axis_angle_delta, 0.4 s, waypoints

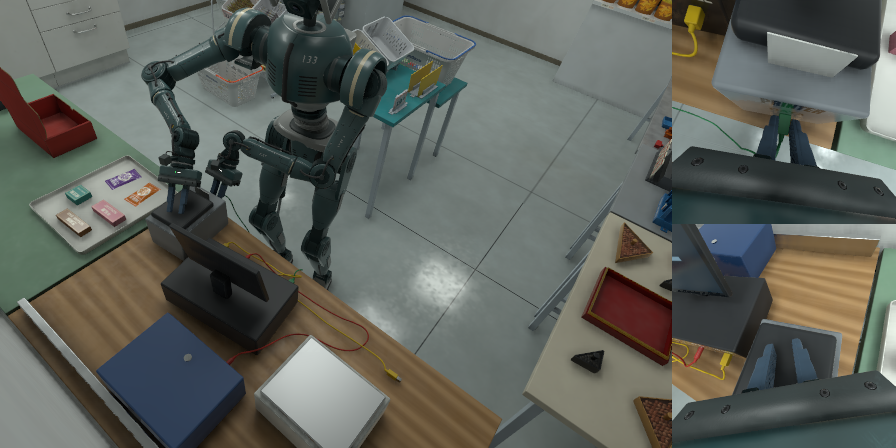R 560 -107 145, 67 29 -68, 40 -92 1, 24. L 401 -104 58, 54 -3 -84, -6 -100 0, 16. Base. Camera 1138 649 1080, -63 -26 -74, -48 87 10

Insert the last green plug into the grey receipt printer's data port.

right position: 0.0 -0.2 -1.5; rotation: -0.49 0.86 -0.17 1.6
left position: 0.8 0.0 0.0; rotation: -0.25 -0.89 0.37 2.0; gripper: 0.0
base: 0.0 0.0 0.0
